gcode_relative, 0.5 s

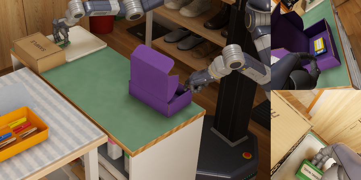R 633 -488 861, 0 0 -100, 19 -98 0, 37, tips 15 18 124, 24 70 125, 6 69 125, -9 40 62, -21 39 56. L 443 278 939, -2 3 -100, -47 88 4, 0, tips 33 -78 94, 29 -110 121, 5 -41 63, -10 -38 59, -22 -37 55. Base. Camera 1424 1235 1954, -47 -65 -59, -82 57 1

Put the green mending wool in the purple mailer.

T1 G91 G1 X-0.2 Y0.1 Z60.5 A0.0 B0.0 C0.0 S22.1
T1 M100 (thumb) 0.1 -0.9 -0.1
T1 M100 (ring) 0.1 -0.1 -2.7
T1 M100 (little) -0.4 0.2 -2.1
